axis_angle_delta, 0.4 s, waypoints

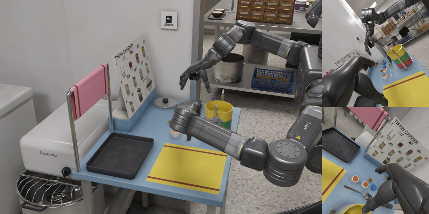R 485 -13 1052, 0 0 -100, 100 -5 0, 96, tips 16 -12 123, 23 104 125, 6 107 125, -10 40 71, -22 39 64. L 449 249 1029, 9 -49 -86, -15 85 -50, 96, tips 15 12 123, 21 -106 124, 4 -106 125, -13 -107 122, -28 -104 102. Base. Camera 234 1314 1642, 26 -85 -45, -96 -29 0

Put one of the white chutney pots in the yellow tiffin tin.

right position: 1.6 0.7 -1.3; rotation: -0.02 0.02 1.00 3.0; thumb: -0.1 0.1 0.0; index: 0.0 0.3 0.0; middle: 0.0 0.0 0.0; ring: 0.0 0.0 -0.3; little: 0.1 0.0 -0.4
base: 0.0 0.0 0.0
